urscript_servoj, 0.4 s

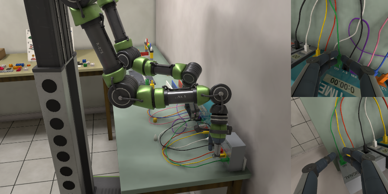R joints 7 13 84 -27 -95 -95, 546 -298 882, 2 22 -97, 8 97 22, 15, tips 0 -17 145, 12 16 146, -12 16 146. L joints -31 14 80 -20 -109 -41, 507 -10 867, 19 -22 -96, -31 91 -27, 5, tips 0 11 145, 12 -11 147, -12 -11 147. Torso joints 726. Base. Camera 306 -1095 1508, -2 90 -44, 100 2 -2
servoj([0.1236, 0.2338, 1.4618, -0.4732, -1.6576, -1.6600]) # right
rq_move(224) # right
set_thumb([0.000, -0.017, 0.145]) # right
set_index([0.012, 0.016, 0.146]) # right
set_middle([-0.012, 0.016, 0.146]) # right
servoj([-0.5458, 0.2501, 1.3924, -0.3578, -1.9052, -0.7190]) # left
rq_move(244) # left
set_thumb([0.000, 0.011, 0.145]) # left
set_index([0.012, -0.011, 0.147]) # left
set_middle([-0.012, -0.011, 0.147]) # left
set_torso([0.726])
set_base([0.000, 0.000, 0.0000])

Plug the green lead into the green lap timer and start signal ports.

servoj([0.1535, 0.1653, 1.5954, -0.4639, -1.8613, -1.4183]) # right
rq_move(223) # right
set_index([0.012, 0.015, 0.147]) # right
set_middle([-0.012, 0.015, 0.147]) # right
servoj([-0.5703, 0.3700, 1.1493, -0.4910, -1.8584, -0.9603]) # left
rq_move(255) # left
set_thumb([0.000, 0.004, 0.142]) # left
set_index([0.012, -0.005, 0.144]) # left
set_middle([-0.012, -0.004, 0.144]) # left
